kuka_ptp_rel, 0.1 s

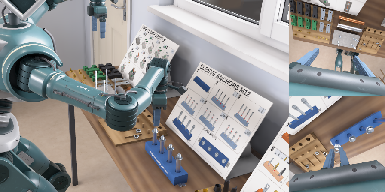R joints 76 54 -74 104 -97 97 -115, 455 -259 889, -1 0 -100, -29 -96 0, 18. L joints 116 55 -87 106 -69 108 -125, 402 253 1089, 0 0 -100, 0 -100 0, 110. Torso joints 335. Base. Camera -84 -1330 1547, 38 82 -42, 92 -40 4

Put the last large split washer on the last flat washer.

R: GRIP(0.0)
